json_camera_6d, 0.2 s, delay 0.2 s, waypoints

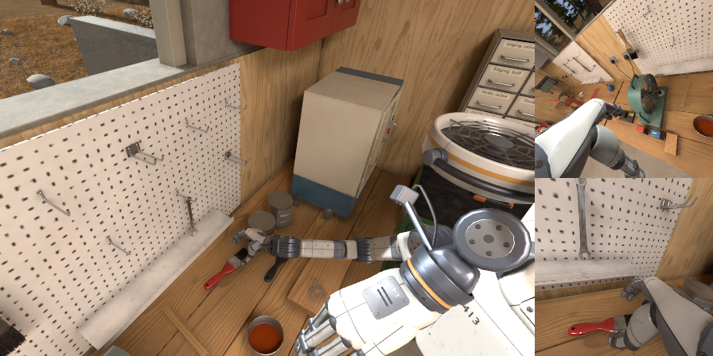R -94 252 976, -57 66 49, -34 -73 59, 66, tips 15 6 124, 24 88 126, 6 87 125, -10 40 66, -21 39 60. L 104 216 387, -5 79 61, 97 -10 22, 96, tips 15 12 123, 21 -106 124, 4 -106 125, -13 -107 122, -28 -104 102. Camera 1809, 5 -79 -61
{"right": {"position": [-0.094, 0.252, 0.976], "rotation": [-0.752, -0.171, -0.636, -0.337, -0.730, 0.594], "gripper": 0.066, "thumb": [0.015, 0.006, 0.124], "index": [0.024, 0.088, 0.126], "middle": [0.006, 0.087, 0.125], "ring": [-0.010, 0.040, 0.066], "little": [-0.021, 0.039, 0.060]}, "left": {"position": [0.104, 0.216, 0.387], "rotation": [-0.235, -0.607, 0.759, 0.970, -0.103, 0.218], "gripper": 0.096, "thumb": [0.015, 0.012, 0.123], "index": [0.021, -0.106, 0.124], "middle": [0.004, -0.106, 0.125], "ring": [-0.013, -0.107, 0.122], "little": [-0.028, -0.104, 0.102]}}

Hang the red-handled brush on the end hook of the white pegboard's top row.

{"right": {"position": [-0.081, 0.277, 1.001], "rotation": [-0.769, 0.095, -0.632, -0.531, -0.646, 0.549], "gripper": 0.066, "thumb": [0.014, 0.006, 0.124], "index": [0.023, 0.087, 0.126], "middle": [0.006, 0.088, 0.125], "ring": [-0.011, 0.040, 0.066], "little": [-0.021, 0.039, 0.060]}, "left": {"position": [0.104, 0.217, 0.387], "rotation": [-0.235, -0.607, 0.759, 0.970, -0.104, 0.218], "gripper": 0.096, "thumb": [0.015, 0.012, 0.123], "index": [0.021, -0.106, 0.124], "middle": [0.004, -0.106, 0.125], "ring": [-0.013, -0.107, 0.122], "little": [-0.028, -0.104, 0.102]}}
